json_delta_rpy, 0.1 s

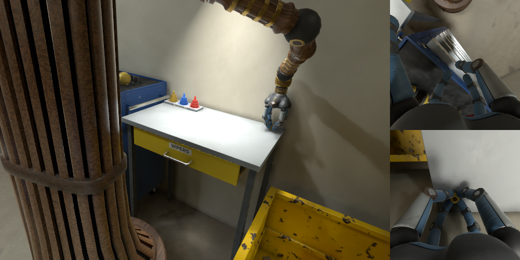R 607 -655 887, 0 0 -100, 87 50 0, 19, tips 0 -18 179, 18 1 179, 0 20 179, -21 0 179. L 398 337 1034, 0 0 -100, -99 14 0, 20, tips 0 14 179, 140 0 161, 0 -26 179, -45 0 179. Base. Camera -623 -560 1342, 88 24 -41, 30 -95 8

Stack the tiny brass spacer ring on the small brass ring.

{"right": {"position": {"x": -0.1, "y": 0.3, "z": 7.0}, "grip": 0.02}}
